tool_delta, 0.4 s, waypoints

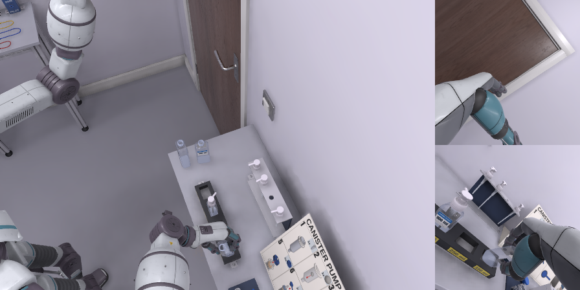R -42 1351 398, 30 93 -22, 92 -22 32, 27, tips 21 34 153, 33 81 155, 9 82 154. L -186 689 976, 86 0 -52, -52 2 -86, 119, tips 21 14 152, 30 -130 154, 6 -130 154. Camera 1458, -4 86 51, 100 5 0

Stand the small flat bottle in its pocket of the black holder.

R505507504515489492485t503524493i498487496m500489496 L500500501500500500500t500500500
